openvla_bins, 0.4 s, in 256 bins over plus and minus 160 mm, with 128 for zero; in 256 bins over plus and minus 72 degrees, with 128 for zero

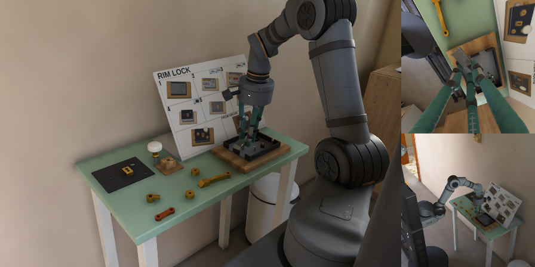R 148 18 979, -6 86 51, -87 -30 40, 25. Base. Camera 558, 1 -88 -47

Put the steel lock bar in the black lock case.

143 140 145 123 152 137 28 128 128 128
